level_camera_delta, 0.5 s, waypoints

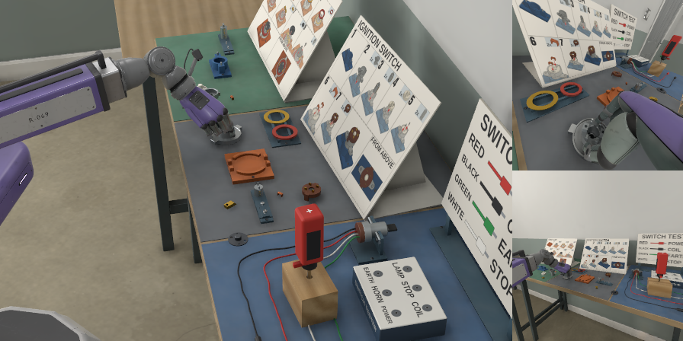R -108 1125 1738, 32 91 28, 65 0 -76, 17, tips 15 19 122, 15 70 123, 6 33 80, -8 29 71, -16 31 62. Base. Camera 1153, -2 58 81, 100 3 0

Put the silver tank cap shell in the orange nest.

R506473484500508500485t501520495i502480496m500499494r500498494l500500496 B500500500
